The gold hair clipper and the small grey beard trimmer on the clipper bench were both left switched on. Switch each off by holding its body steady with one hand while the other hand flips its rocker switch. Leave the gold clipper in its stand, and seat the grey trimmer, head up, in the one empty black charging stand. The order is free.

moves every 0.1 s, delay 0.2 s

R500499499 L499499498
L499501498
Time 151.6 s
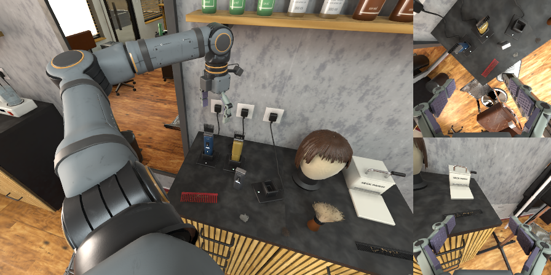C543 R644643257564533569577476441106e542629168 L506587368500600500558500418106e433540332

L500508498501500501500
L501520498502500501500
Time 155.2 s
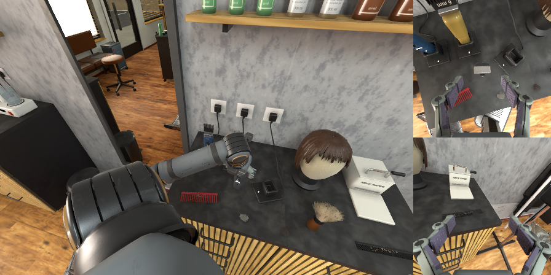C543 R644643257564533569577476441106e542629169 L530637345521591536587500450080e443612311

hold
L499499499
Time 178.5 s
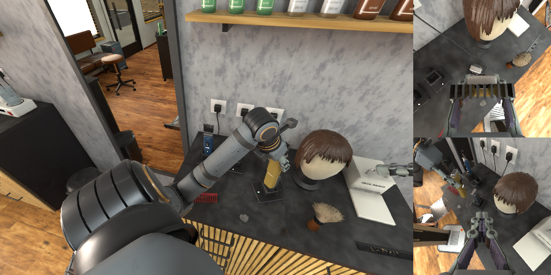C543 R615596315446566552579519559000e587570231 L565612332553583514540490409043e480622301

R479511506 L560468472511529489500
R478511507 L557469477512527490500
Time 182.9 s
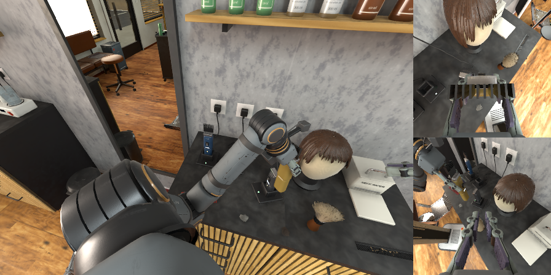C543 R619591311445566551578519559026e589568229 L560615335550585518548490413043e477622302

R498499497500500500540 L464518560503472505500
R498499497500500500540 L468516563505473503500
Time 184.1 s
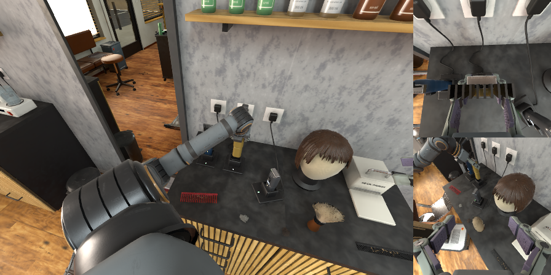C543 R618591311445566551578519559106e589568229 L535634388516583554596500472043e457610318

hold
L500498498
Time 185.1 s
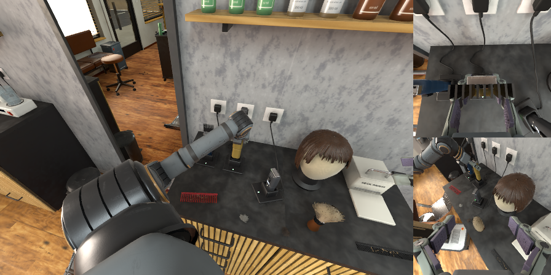C543 R618591311445566551578519559106e589568229 L535637388516582554596500472043e458612317

L499505498
L499505498
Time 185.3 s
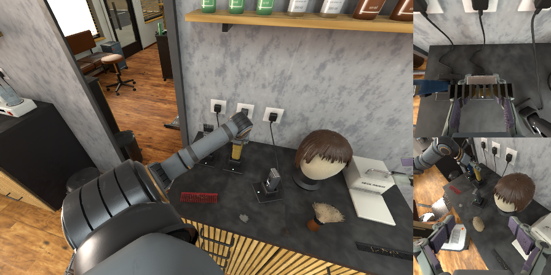C543 R618591311445566551578519559106e589568229 L535638388516582554596500472043e458612316

L499505498
L499505498
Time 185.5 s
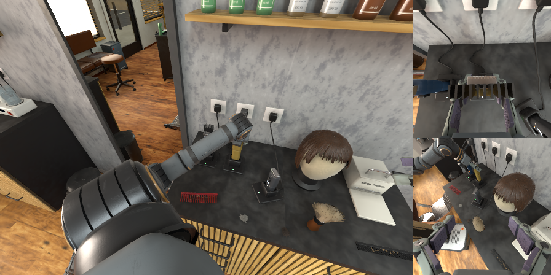C543 R618591311445566551578519559106e589568229 L535639388516582554596500472043e458612316

L499506498
L499506498
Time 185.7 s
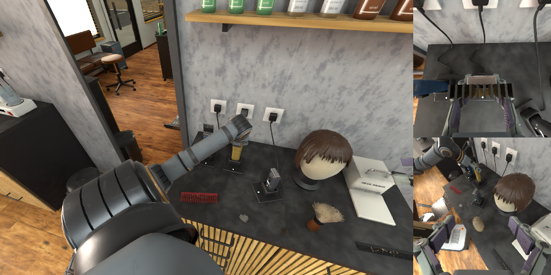C543 R618591311445566551578519559106e589568229 L535640388516582554596500472043e458613316

L500505498
L500505498
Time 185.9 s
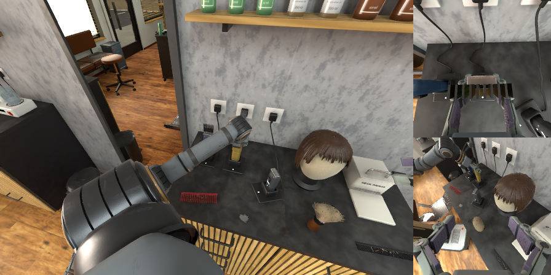C543 R618591311445566551578519559106e589568229 L535642388516582554596500472043e458613315

L500505498
L499505498
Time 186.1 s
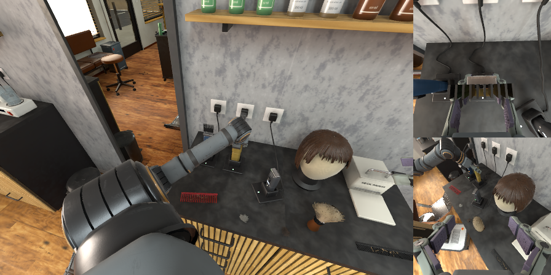C543 R618591311445566551578519559106e589568229 L535643388516582554596500472043e458614314

L499505498
L499505498500500499500
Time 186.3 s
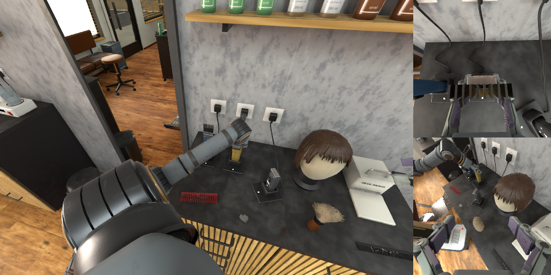C543 R618591311445566551578519559106e589568229 L535644388516582554596500472043e458614314

L499506498
L499506498
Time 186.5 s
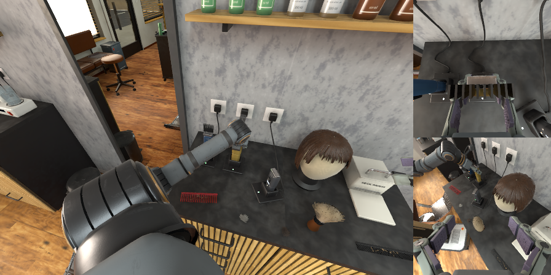C543 R618591311445566551578519559106e589568229 L535645388516582554596500472043e458614314

L499505498
L499498498
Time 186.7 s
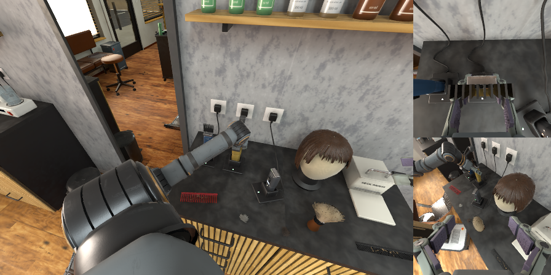C543 R618591311445566551578519559106e589568229 L535646388517582555596499472043e458615313

hold
hold
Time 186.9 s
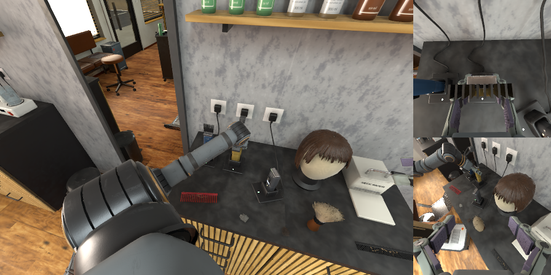C543 R619591311445566551578519559106e589568230 L535646388517582555596500472043e458615314

hold
hold
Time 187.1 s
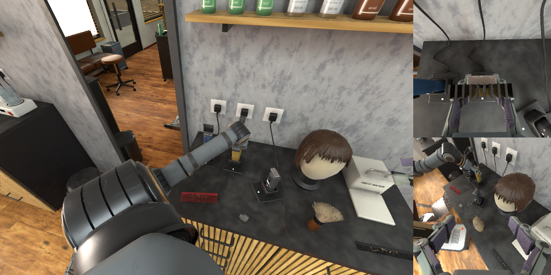C543 R619591311445566551578519559106e589568229 L535646388516582554596499472043e458614314

hold
L499498498500500500537
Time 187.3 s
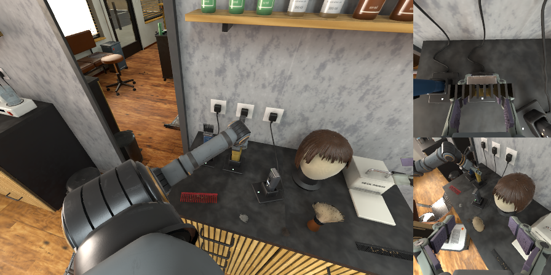C543 R618591311445566551578519560106e589568229 L535646388517582554596499472043e458614314

hold
hold
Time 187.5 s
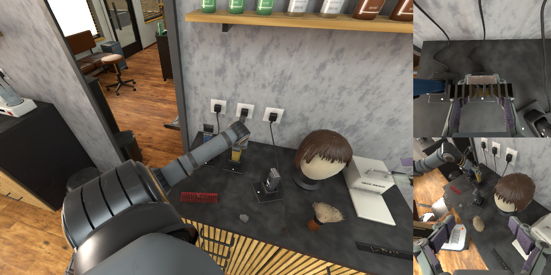C543 R618591311445566551578519560106e589568229 L535646388517582554596499472043e458614314

hold
hold
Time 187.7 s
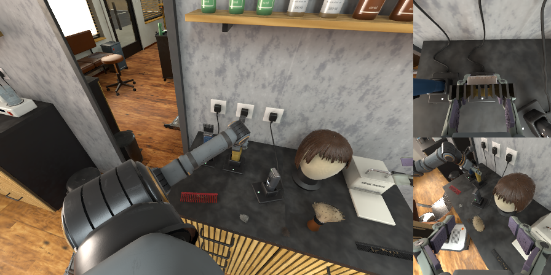C543 R618591311445566551578519559106e589568229 L535646388517582554596499472057e458614314

hold
L500499499
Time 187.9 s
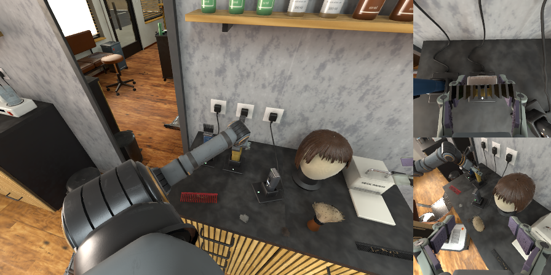C543 R618591311445566551578519559106e589568229 L535646388517583554596499472081e458614314

hold
L499496497
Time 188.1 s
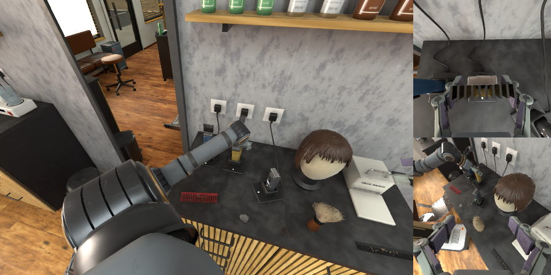C543 R619591311445566551578519559106e589568229 L535646388517583554596499472080e458614314

L498490492
L496480486501500500526
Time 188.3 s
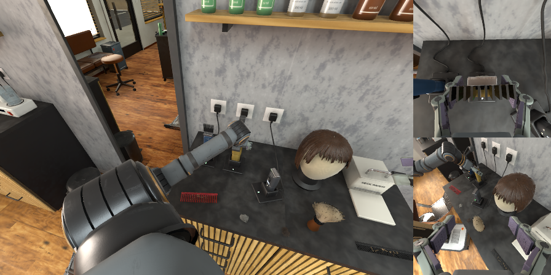C543 R618591311445566551578519559106e589568229 L535646388517583554596499472080e458614314

L494469479
L492459474
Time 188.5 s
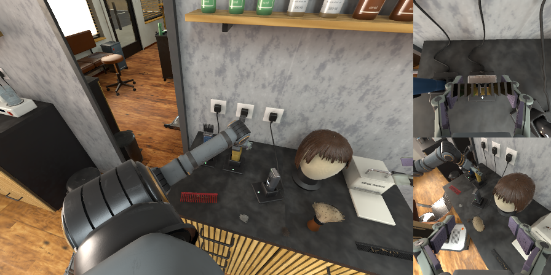C543 R618591311445566551578519560106e589568229 L535643385517582554596499472081e457614314

L491451470
L490448469
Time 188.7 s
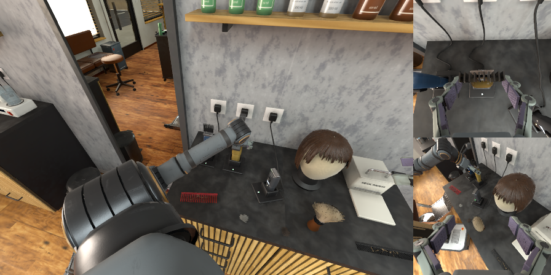C543 R618591311445566551578519560106e589568229 L533636381517582555596499472100e454612315

L490448470
L491453473
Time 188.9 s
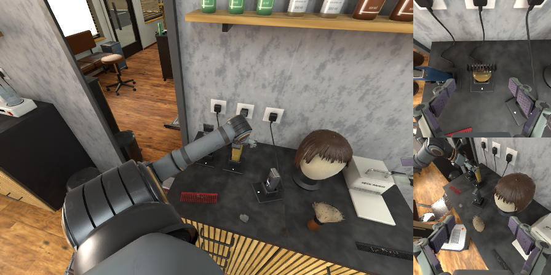C543 R618591311445566551578519560106e589568229 L532628376517582555596499472106e450608318

L493462478
L494473484
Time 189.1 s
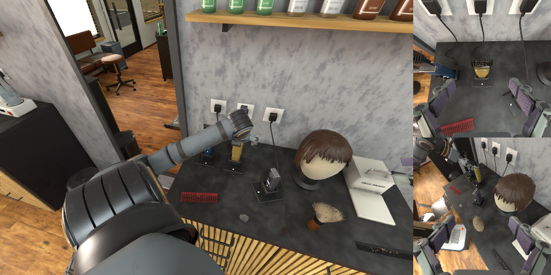C543 R619591311445566551578519560106e589568229 L531621372517582555596499472106e448604322

L496484490
hold
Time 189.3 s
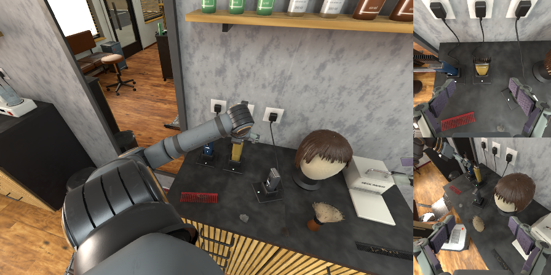C543 R619591311445566551578519560106e589568229 L530617370517582555596499472106e447600324

hold
hold
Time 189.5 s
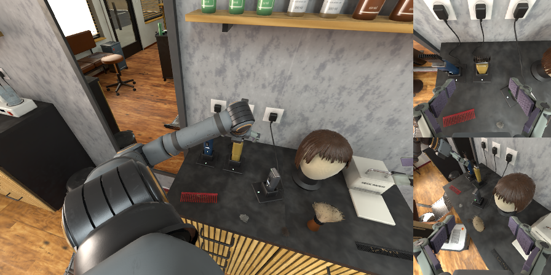C543 R619591311445566551578519559106e589568229 L530615369517582555596499472106e446599325

hold
hold
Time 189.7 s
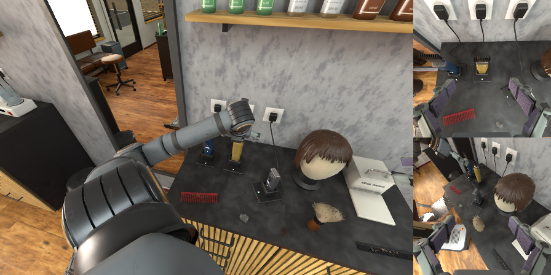C543 R619591311445566551578519559106e589568229 L530615369516582555596499472106e446599325

hold
hold
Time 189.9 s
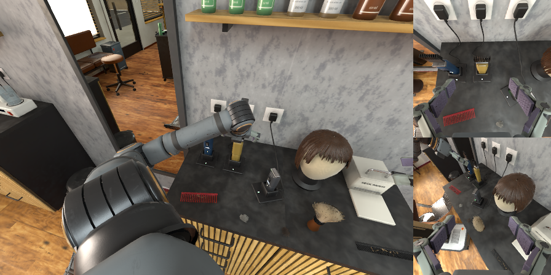C543 R619591311445566551578519559106e589568229 L530615369516582555596499472106e446599325

hold
hold
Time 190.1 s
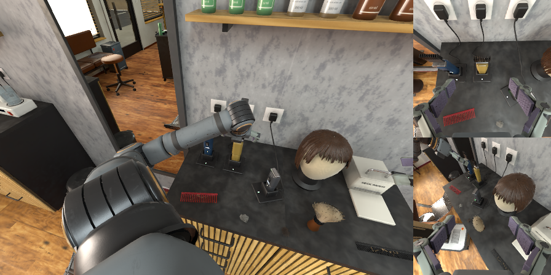C543 R619591311445566551578519559106e589568229 L530615369516582555596499472106e446599325

hold
hold
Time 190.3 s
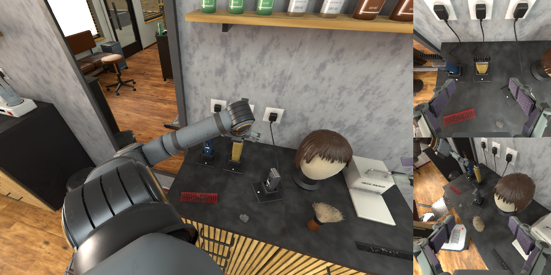C543 R619591311445566551578519559106e589568229 L530615369516582555596499472106e446599325

hold
hold
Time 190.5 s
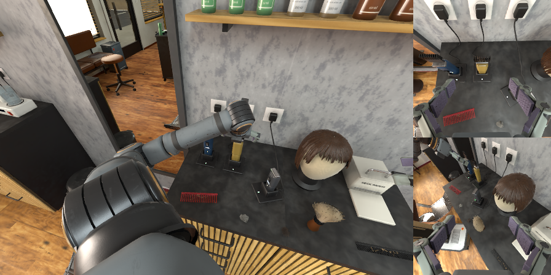C543 R619591311445566551578519559106e589568229 L530615369516582555596499472106e446599325

hold
hold
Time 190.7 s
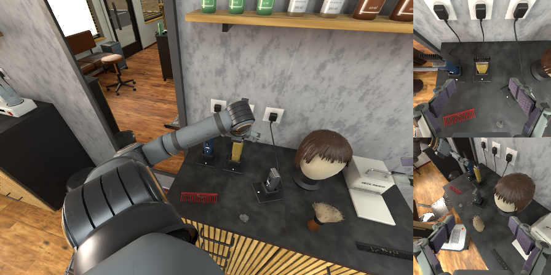C543 R619591311445566551578519559106e589568229 L530615369516582555596499472106e446599325

hold
hold
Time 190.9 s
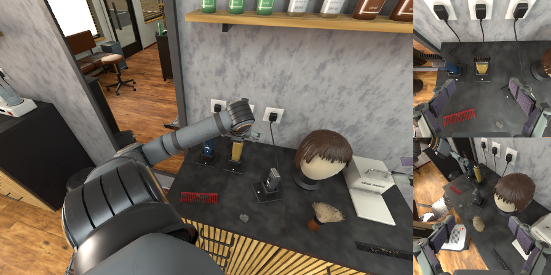C543 R619591311445566551578519559106e589568229 L530615369516582555596499472106e446599325

done
